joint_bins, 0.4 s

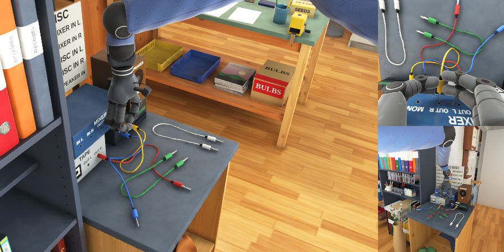R joints 105 27 -127 70 -67 23 42, 941 -302 122, -4 0 -100, -2 100 0, 4, tips 0 -15 159, 15 10 160, -15 14 160. Torso joints 720. Base. Camera 370 527 873, 32 -74 -60, -89 -44 7

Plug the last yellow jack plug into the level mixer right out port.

126 124 127 119 127 132 124 0 128 128 128 128 128 128 128 128 128 128 128 128 128
